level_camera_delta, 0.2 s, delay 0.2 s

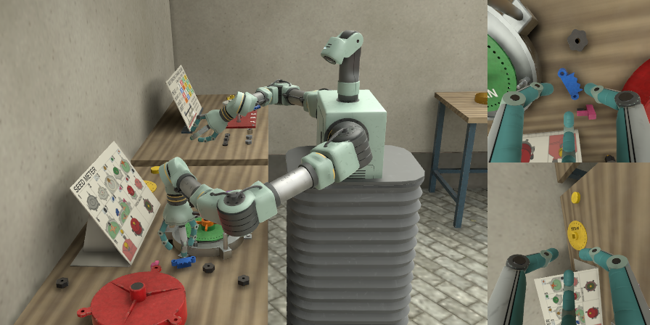R -206 608 1855, -78 58 25, 32 71 -63, 38, tips 0 -27 147, 23 14 146, -23 13 146. L -210 773 1290, 0 100 0, 32 0 -95, 56, tips 0 36 146, 31 -18 147, -31 -18 147. Base. Camera 844, -1 37 93, 100 3 0

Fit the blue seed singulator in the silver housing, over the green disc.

R500500500500500500499t500500499i500500500m500500500 L501511500500504500501t500500500i500500500m500500500 B500500500
